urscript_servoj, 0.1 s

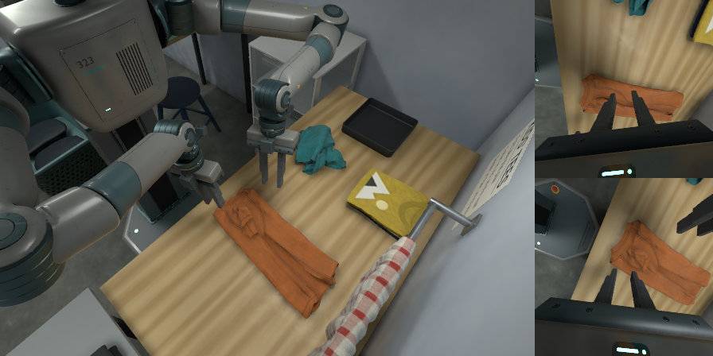R joints 95 18 -109 131 -109 73 9, 431 -7 898, 16 9 -98, 93 31 18, 32. L joints 80 47 -89 130 70 -76 14, 512 149 909, 20 -21 -96, 93 35 11, 36. Torso joints 708. Base. Camera 825 -216 1608, -39 42 -82, 74 67 0
servoj([1.6605, 0.3069, -1.8952, 2.2934, -1.9017, 1.2794, 0.1531]) # right
rq_move(191) # right
servoj([1.3943, 0.8230, -1.5573, 2.2608, 1.2263, -1.3222, 0.2384]) # left
rq_move(183) # left
set_torso([0.708])
set_base([0.000, 0.000, 0.0000])

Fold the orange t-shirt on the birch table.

servoj([1.5898, 0.3348, -1.8899, 2.3484, -2.0308, 1.3040, 0.3865]) # right
rq_move(188) # right
servoj([1.3770, 0.7943, -1.6056, 2.3727, 1.1316, -1.3695, 0.2068]) # left
rq_move(179) # left
set_base([0.000, 0.000, 0.0002])
